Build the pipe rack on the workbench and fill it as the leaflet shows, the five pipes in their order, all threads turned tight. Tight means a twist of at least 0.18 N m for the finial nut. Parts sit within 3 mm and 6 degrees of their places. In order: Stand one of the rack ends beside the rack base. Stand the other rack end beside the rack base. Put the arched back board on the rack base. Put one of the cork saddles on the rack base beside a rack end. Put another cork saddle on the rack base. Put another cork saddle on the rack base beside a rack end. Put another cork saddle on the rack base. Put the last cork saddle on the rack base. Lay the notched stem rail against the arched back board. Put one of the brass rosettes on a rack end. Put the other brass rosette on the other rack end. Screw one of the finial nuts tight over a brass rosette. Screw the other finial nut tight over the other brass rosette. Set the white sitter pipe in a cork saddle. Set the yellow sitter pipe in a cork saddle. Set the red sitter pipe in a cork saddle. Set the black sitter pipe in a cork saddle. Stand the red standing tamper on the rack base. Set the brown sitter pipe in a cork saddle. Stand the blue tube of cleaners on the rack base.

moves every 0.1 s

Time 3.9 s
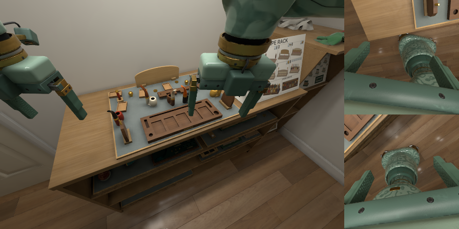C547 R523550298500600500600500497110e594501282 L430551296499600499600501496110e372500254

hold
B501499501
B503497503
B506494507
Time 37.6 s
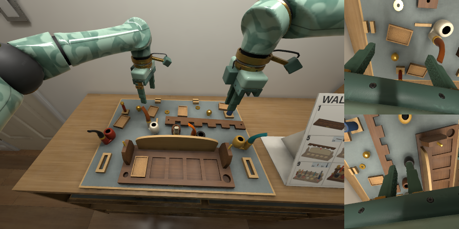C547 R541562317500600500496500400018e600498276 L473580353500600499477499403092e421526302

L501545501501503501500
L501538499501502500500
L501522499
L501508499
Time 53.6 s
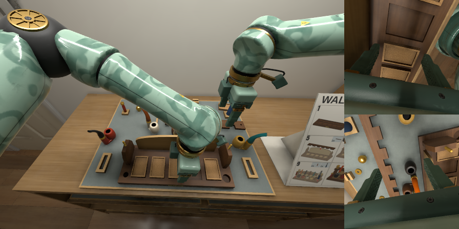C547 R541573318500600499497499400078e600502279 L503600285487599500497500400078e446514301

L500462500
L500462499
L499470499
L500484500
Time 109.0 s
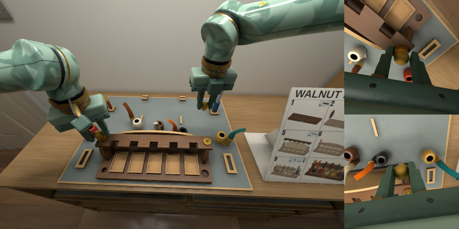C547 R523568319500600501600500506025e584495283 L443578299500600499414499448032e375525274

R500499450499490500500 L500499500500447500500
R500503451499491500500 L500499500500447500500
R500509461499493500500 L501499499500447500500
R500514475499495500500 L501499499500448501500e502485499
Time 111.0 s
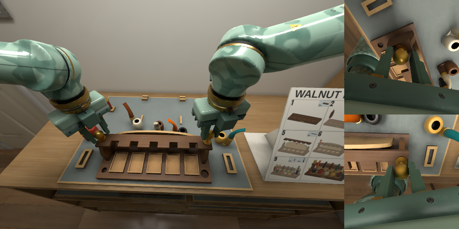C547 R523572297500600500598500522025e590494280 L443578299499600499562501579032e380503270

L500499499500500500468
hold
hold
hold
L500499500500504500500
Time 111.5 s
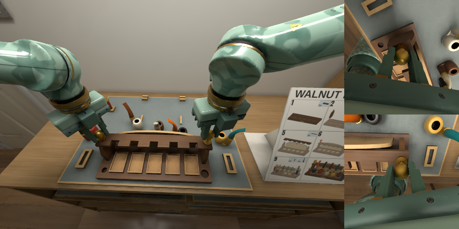C547 R523572297500600500598500522025e590494280 L443578299499600499562501579025e380503270

R500501499500499500500 L500500500500523500500
R500503499 L500500500500542500500
R500504500 L500500499500550500500
R500505500 L500500499500552500500
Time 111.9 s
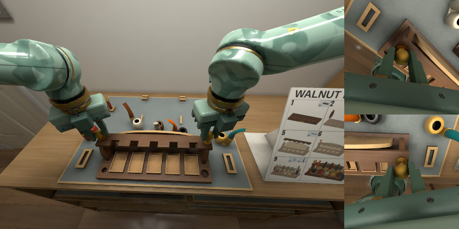C547 R523574297500600500597500522025e589494280 L443578299500600499593501537025e378507271

R500505500 L500500500500554500500
R500505499 L500501500500553500500
R500505499 L500501500500553500500
R500504500 L500501499500553500500
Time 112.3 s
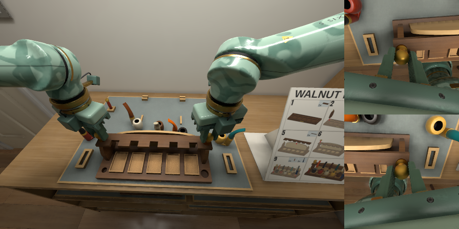C547 R523576297500600500597500523025e589496281 L443578299500600499594500467025e377513272

L500501499500553500500
L500501500500553500500
L500502500500552500500
L500502500501552500500
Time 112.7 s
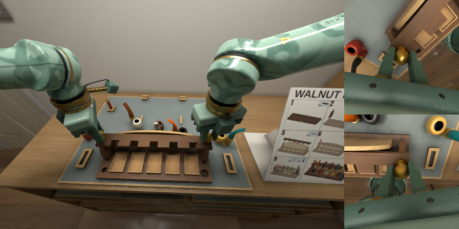C547 R523576297500600500597500523025e589496281 L443578299499600499532499405025e376519273

L499502500500553500500
L499502500500553500500
L500502500500553500500
L500502500500553500500
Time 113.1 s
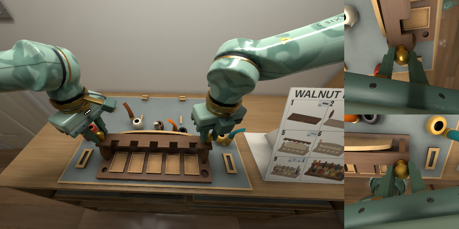C547 R523576297500600500597500523025e589496281 L443578299500600499462499407025e375524274

L500502500500552500500
L500502499500553500500
L500502499500553500500
L500502499500552500500
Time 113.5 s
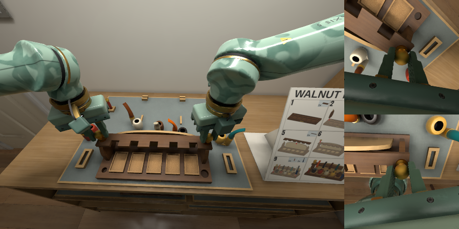C547 R523576297500600500597500523025e589496281 L443578299499600500407499463024e375529274

L500502499500553500500
L500502499499553500500
L500502499499553500500
L500502499500553500500
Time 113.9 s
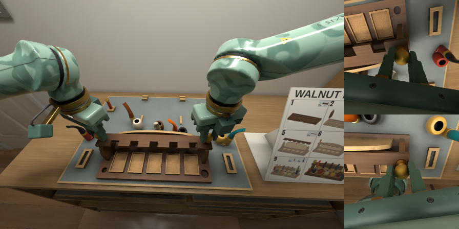C547 R523576297500600500597500523025e589496281 L443578299500600500414500550024e375534275

L500502499500553500500
L500502499499553500500
L500502499499553500500
L500502499500549500500
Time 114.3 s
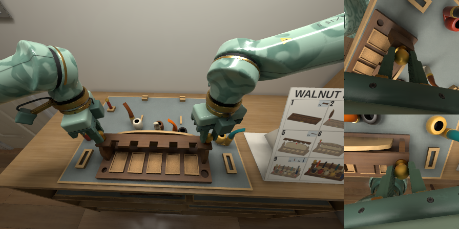C547 R523576297500600500597500523025e589496281 L443578299500600500467500594024e376539276

L500502499500530500500
L501502499499511500500
hold
hold
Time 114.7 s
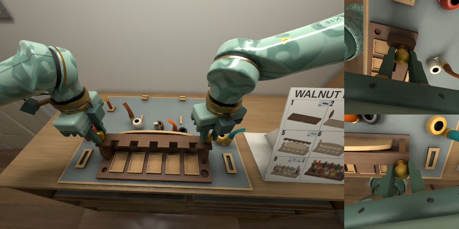C547 R523576297500600500597500523025e589496281 L443578299500600500505500600024e377541276

L500502499500499500510
L500502499500499500508
hold
hold
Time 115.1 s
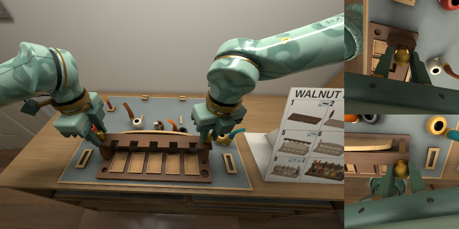C547 R523576297500600500597500523025e589496281 L443579299500600500504500600032e377541276

R500501500500503500500 L500499500500496500500
R500501500500522500500 L500499500500478500500
R500501500500542500500e498497499 L501499500500458500500
R500501500500550500500 L501499500500449500500
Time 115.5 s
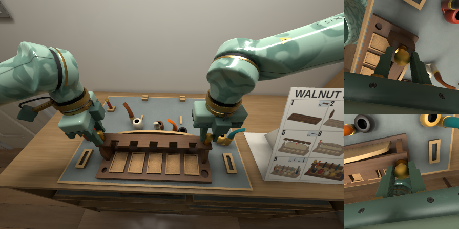C547 R523576297500600499600499491025e589495281 L443578299499600500471500596032e376539276

R500501500500552500500 L500499499500447500500
R500502500500552501500 L500499500500447500500
R500502500501552501500 L500499500500448500500
R500502500501552500500e499499500 L500499500500448500500
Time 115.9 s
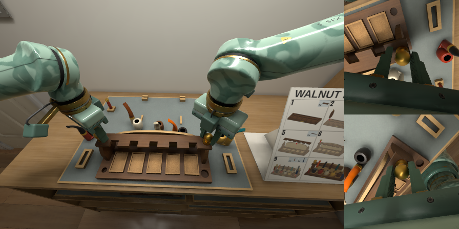C547 R523576297500600500564500423025e589495281 L443578299500600499411500545032e375533275

R500502500500552500500 L500499500500447500500
R500502500500552500500 L500499500500448500500
R500502500500553500500e498499500 L501499500500447500500
R500503500500552500500 L501499500500448500500
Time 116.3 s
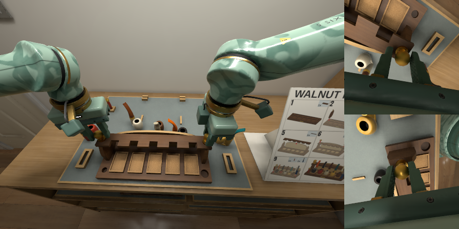C547 R523577297500600500490500401025e588495281 L443578299500600499406500466032e375528274

R500503500500552500500 L500499500500448500500
R501503501500552500500 L500499500500448500500
R501503501500553500500 L500499500500447500500
R501503501500552500500e498499500 L500500500499447500500
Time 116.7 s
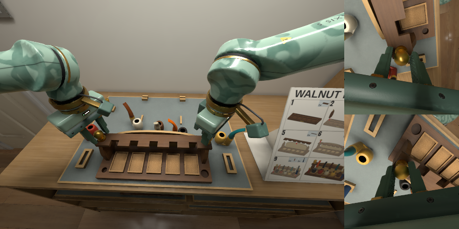C547 R523576297500600499429500430025e589495281 L443578299500600500450500413032e375523273

R500504500500552500500 L500500500499447500500e501487498
R500504500500552500500 L500500500500448500500
R501504501500552500500 L501499500500448500500
R501503501500552500500 L501499500500448500500
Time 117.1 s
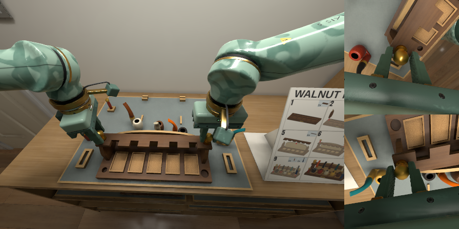C547 R523577297500600500401500511025e589495281 L443578299500600500538500407032e376518273

R500503501500552499500e497499501 L500500500500447500500
R500503501500552499500 L500500500499447500500
R501503501500553500500 L500500500499448500500
R501503501500553500500e499499500 L501500500500448500500e504485498
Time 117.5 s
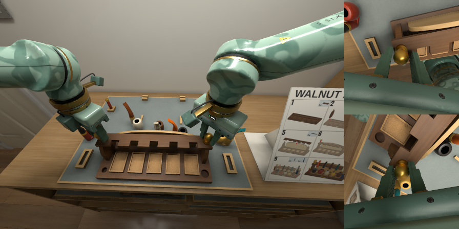C547 R523577297500600500430501571025e588494281 L443578299500600499589500454032e377513272

R501503500500552500500 L501499500500447500500
R500503500500552500500 L500499500500447500500
R501503501500549500500 L500500501500447500500
R501503501500530500500 L500500501500448500500
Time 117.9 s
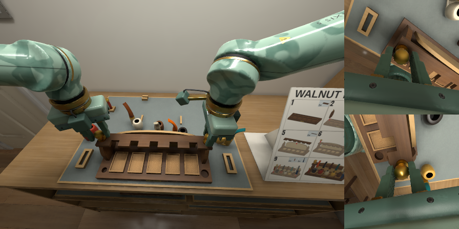C547 R523577297500600500509500600025e588494281 L443578299499600499591501542032e378507271

R501503500500511500500 L500499500500452500500
L500499500500470500500
L501500500500490500500
hold
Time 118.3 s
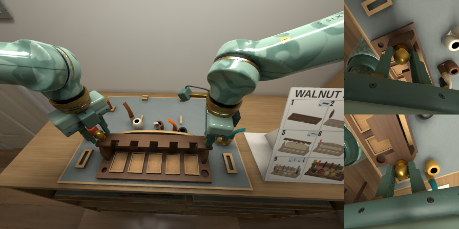C547 R523577297500600500519500598025e588494281 L443578299499600499562501579032e380504270

L500500500
R500503500500500500510 L500500500500500500468
R500503500500500500507
hold
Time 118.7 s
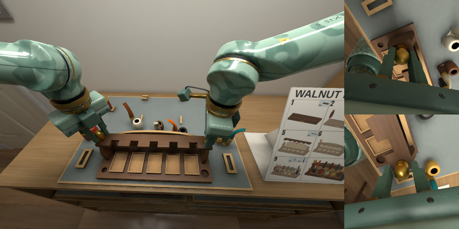C547 R523577297500600500519500598035e588494281 L443578299499600499561501579024e380504270

hold
R500499500500497500500 L500500499500504500500
R500499500500478500500e499498499 L500500499500523500500
R500499500500458500500 L500500500500543500500
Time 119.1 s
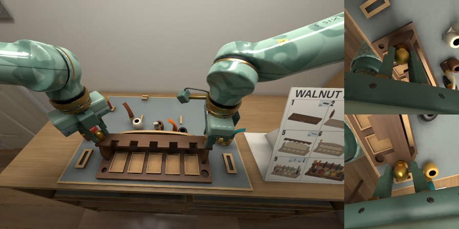C547 R523577297500600500504500600032e588494281 L443578299499600499573501569024e379505270

R500499499500449500500 L500500500500551500500
R501499499500447500500 L500500500500552499500
R501499500500447500500 L500501500500552500500
R500499500500447500500 L500501500500553500500
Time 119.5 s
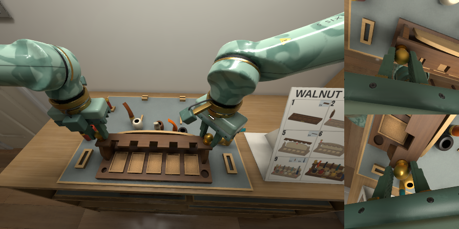C547 R524577297500600499432500573032e588494281 L443578299499600499600501497024e377511271

R500500500500447500500e499499500 L500501500500553499500
R500500500500447500500 L500501500500553499500
R500499499500447500500 L500501499501553500500
R500499500500448500500 L500502499501552500500
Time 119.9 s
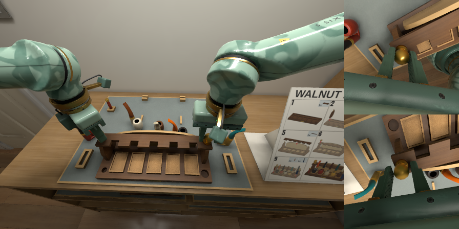C547 R524577297500600499400500501032e588495281 L443578299500600499566500425024e376516272

R500499500500448500500 L500502500500552500500
R500499500500447500500 L500502500500553500500
R500499499500447501500e500499499 L500502500500553500500
R500500499500448501500 L500502500500552500500
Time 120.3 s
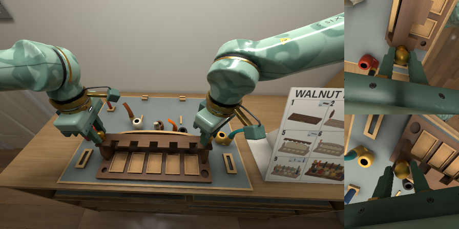C547 R523577297500600499430500429032e589495281 L443578299500600499492499400024e375521273

R500500500500447500500 L500502499500552500500
R500500500500447500500 L500503499501553500500
R500499500500447500500 L500503499500553499500
R500499499500447500500 L500503499500553500500
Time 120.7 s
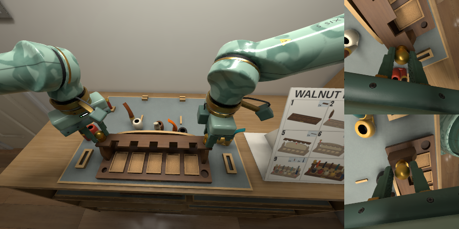C547 R524577297500600499503499400032e589496281 L443578299500600499423499437024e375526274

R499500500500447500500 L500503499500553500500
R500500500500448500500 L500503499500553500500e500509501
R500499500500447500500 L500503499500553500500
R500499499500447500500 L500503499500552500500
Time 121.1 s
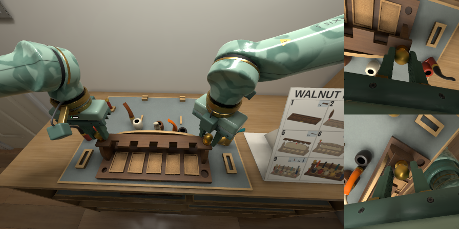C547 R523577297500600500575500433032e589496281 L443578300499600500401500513024e375530275

R500500500500447500500e499498499 L500503499500552500500
R500500500500448500500 L500503499499553500500
R500500500500448500500 L499503499499553500500
R500500500500447500500 L500503498500553500500
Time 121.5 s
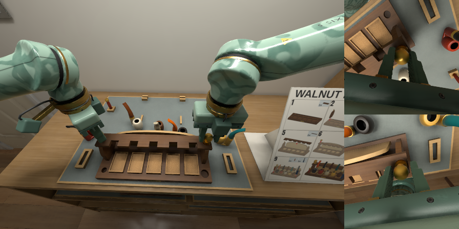C547 R524577297500600500600500508032e589496281 L443578299500600499440500580024e376535275

R499499500500447500500 L500503498500553500500
R499499499500451500500 L500503499499550500500
R500500499500470500500 L500503499499531500500
R500500500500490500500
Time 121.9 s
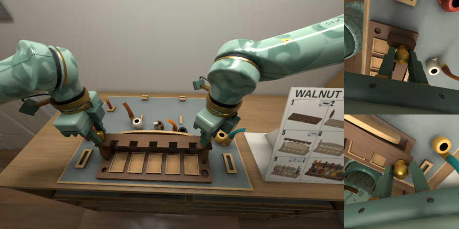C547 R523577297500600499574501567032e589496281 L443578299499600500503500600024e376540276

hold
hold
R500499500500500500468 L500502499500500500510
L500502499500500500508
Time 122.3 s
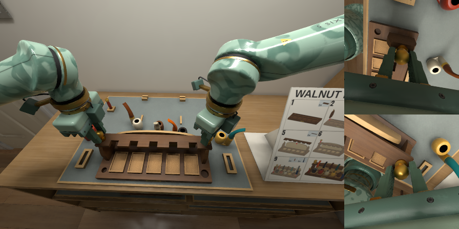C547 R523577297500600499573501568025e589496281 L443578299499600500504500600026e377540276

hold
hold
R500500499501504500500 L500500499500496500500
R500500499500523500500e498497499 L500500499500477500500
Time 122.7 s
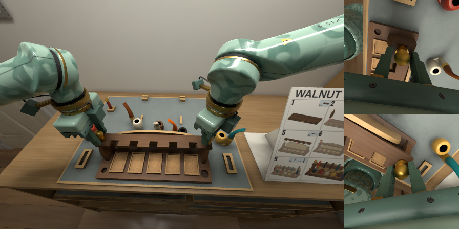C547 R523577297500600500575500567025e590496281 L443579299499600500502500600032e376540276

R500500500500542500500 L500499500500457500500
R500500500500550500500 L500499500500449500500
R500500499500553500500 L501499500500447500500
R500501500500553500500 L501499500500448500500
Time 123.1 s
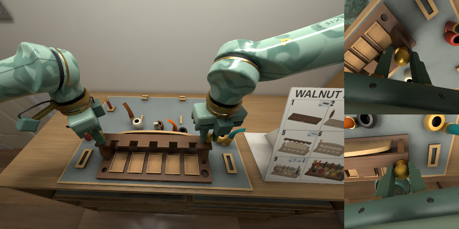C547 R523577297500600500600500502025e589496281 L443579299499600499435500576032e376535275

R500501500500553500500e499499500 L500498500500448500500
R500501500500553500500 L500499500500447500500
R500501500500553500500 L500499500500447500500
R500501500500553500500e501500500 L500499500500447500500
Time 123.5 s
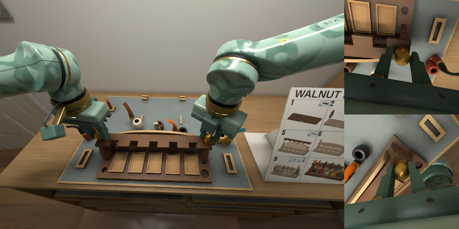C547 R523577297501600499570499429025e589496282 L443578299500600499400500507032e375530275

R500501500500553501500 L500499500500447500500
R500502500501553500500 L500499500500448500500
R500502500501553500500e498499500 L500499500500448500500
R500502500500553500500 L500499500500447500500
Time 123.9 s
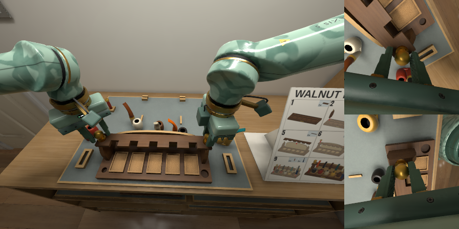C547 R523577297500600499497499400025e589495281 L443578299500600500426500433032e375525274

R500502500500553500500 L500499500500447500500
R500502500500553500500 L501499500499447500500
R500502500500553500500e499499500 L500499500499447500500
R500502500500553500500 L500499500500448501500
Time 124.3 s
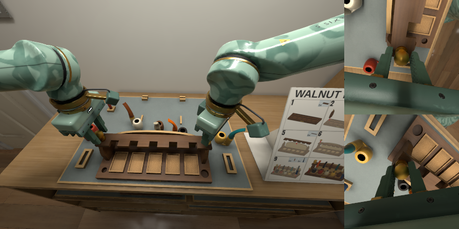C547 R523577297500600499433500426025e589495281 L443578299500600499489499401032e375521273

R500503500500553500500 L500500500500448501500
R501503500500553500500 L501500500500447500500
R501502500500552500500e499499500 L500500500500447500500e503486496
R500502500500552500500 L500500500500448500500
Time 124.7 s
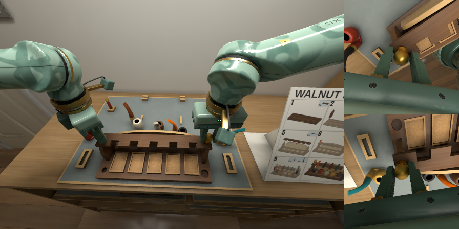C547 R523577297500600499400500498025e589495281 L443578299499600499564500423032e376515272

R500502500500553500500 L500499500500448500500
R500502500500554500500 L500499500500447500500
R500502500500552500500e498499500 L500499500500448500500
R500502500500553500500 L501500500500447499500
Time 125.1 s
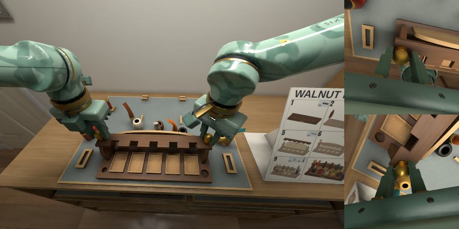C547 R523577297500600500429500570025e589495281 L443578299499600499600501492032e378510272

R500502500500553500500 L500500500500447499500
R501502500500553500500e499499500 L500499500500447500500
R501502500500549500500 L501499499500451500500
R500502500500530500500 L500500499500470500500
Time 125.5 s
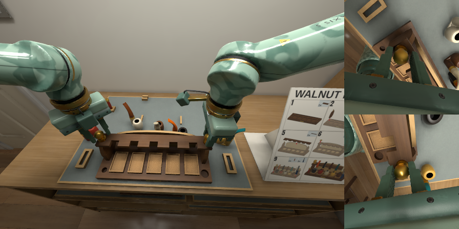C547 R523577297500600500510500600025e588494281 L443578299500600500568500573032e379504270

R500502500500510500500 L500500500
R500502500500502500500 L500499500500499500500
hold
L500500500
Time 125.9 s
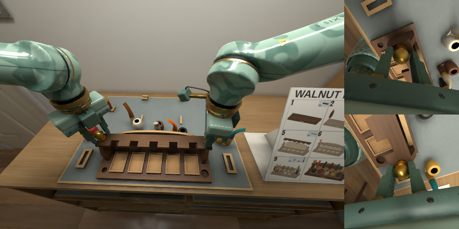C547 R523577297500600500519500598025e588494281 L443578299500600500562501579032e380504270

R501502500500499500510 L500500500500500500468
R501502500500499500507
R500501500
R500500500500500500500
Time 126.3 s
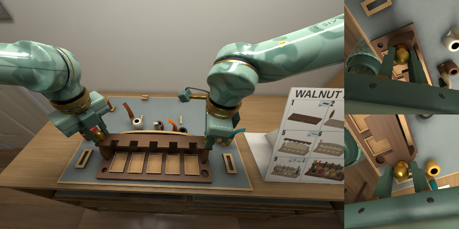C547 R524578297500600500519500598032e588495281 L443578299500600500562501579024e379504270

R500499500500496500500 L500500500500504500500
R500499499500478500500 L500500500500523500500
R500499499500458500500 L500500500500542500500
R500500500500449500500 L500500500500550500500
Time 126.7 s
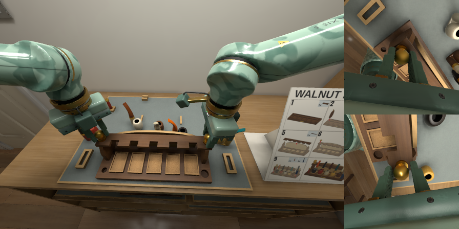C547 R524578297500600500486500599032e588495281 L443578299500600499584501554024e379506271

R500499500500447500500 L500500500500553500500
R500499499500447500500 L500501500500553500500
R500499499500447500500e499498499 L500501499501553500500
R500499499500447500500 L500501499501553500500
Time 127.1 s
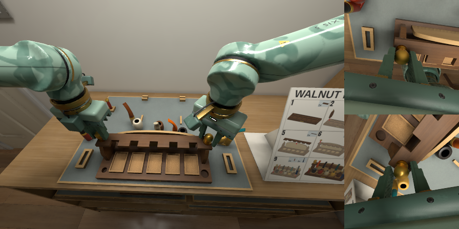C547 R524577297500600500418500558032e589495281 L443578299500600499597500476024e377512272

R500499500500447500500 L500501500500552500500
R500499500500447500500 L500501500500553500500
R500499500500447500500 L500502500500553500500
R500499500500448500500 L500502500500552500500
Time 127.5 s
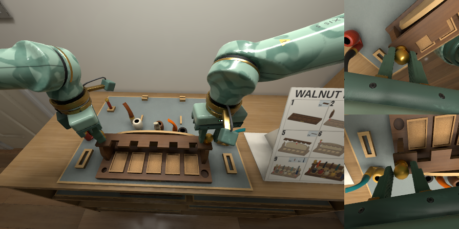C547 R523577297500600500402500481032e589495281 L443578299500600499550499414024e376518273

R500500500500447500500 L500502500501553500500
R500500500500447500500e498497499 L500502500501553500500
R500499499500447500500 L500502500500553500500
R500499499500447500500 L500502500500553500500
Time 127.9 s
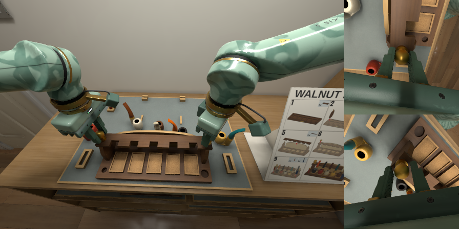C547 R524577297500600500446500416032e589495281 L443578299499600499472499404024e376523274

R500500500500447500500 L500503500500553500500e498510501
R500500500500447500500 L500503500500553500500
R500500500500448500500 L500503500500552500500
R500499500500448500500 L500503499501552499500
